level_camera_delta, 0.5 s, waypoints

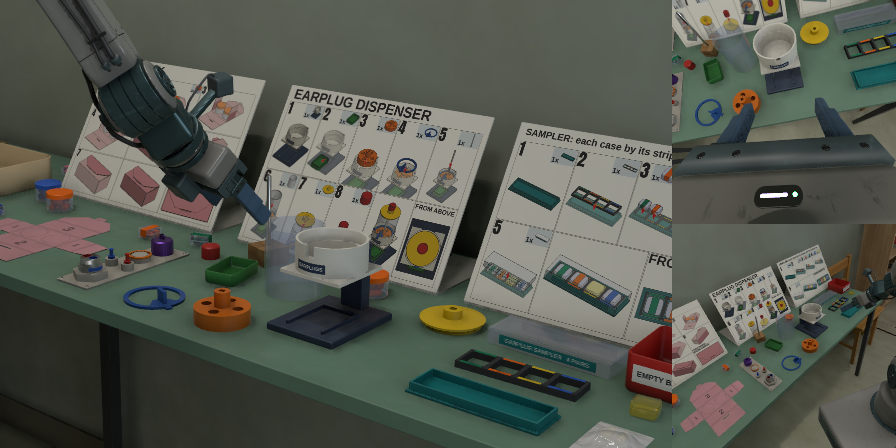R -115 393 1363, 45 70 56, 73 7 -68, 78. Camera 623, 1 29 96, 100 -3 0

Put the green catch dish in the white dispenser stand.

R505557611490486504500
